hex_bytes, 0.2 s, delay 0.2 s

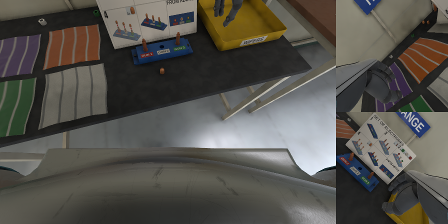R 170 241 412, 0 100 0, -30 0 95, 35, tips 15 22 124, 21 72 125, 4 72 125. L -590 266 332, 0 100 0, 24 0 -97, 36, tips 15 -22 124, 21 -72 125, 4 -72 125. Base. Head 0 69. Camera 434, 0 93 36, 100 0 0

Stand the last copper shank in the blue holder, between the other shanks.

800800800800800800A39800800800800800800800800800800800800800800800A1A8008008008008008008008008008B2A02687800800
